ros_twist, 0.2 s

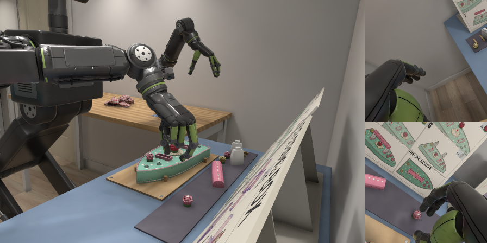R 589 -200 894, -2 -1 -100, 99 -12 -2, 31, tips 15 24 124, 24 70 125, 6 70 126, -10 41 65, -22 39 59. L 450 368 1045, 0 0 -100, -100 0 0, 96, tips 15 12 123, 21 -106 124, 4 -106 125, -13 -107 122, -28 -104 102. Base. Camera 809 -707 1104, -37 90 -24, 92 39 6

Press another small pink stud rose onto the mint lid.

right_twist: {linear: {x: 0.169, y: -0.109, z: -0.031}, angular: {x: -0.02, y: 0.01, z: 0.34}}
right_gripper: {position: 0.031}
right_thumb: {thumb_x: 0.000, thumb_y: 0.000, thumb_z: 0.000}
right_index: {index_x: 0.000, index_y: 0.000, index_z: 0.000}
right_middle: {middle_x: 0.000, middle_y: 0.000, middle_z: 0.000}
right_ring: {ring_x: 0.000, ring_y: 0.000, ring_z: 0.000}
right_little: {little_x: 0.000, little_y: 0.000, little_z: 0.000}
left_twist: {linear: {x: 0.000, y: 0.000, z: 0.000}, angular: {x: 0.00, y: 0.00, z: 0.00}}
left_gripper: {position: 0.096}
left_thumb: {thumb_x: 0.000, thumb_y: 0.000, thumb_z: 0.000}
left_index: {index_x: 0.000, index_y: 0.000, index_z: 0.000}
left_middle: {middle_x: 0.000, middle_y: 0.000, middle_z: 0.000}
left_ring: {ring_x: 0.000, ring_y: 0.000, ring_z: 0.000}
left_little: {little_x: 0.000, little_y: 0.000, little_z: 0.000}
cmd_vel: {linear: {x: 0.000, y: 0.000}, angular: {z: 0.00}}
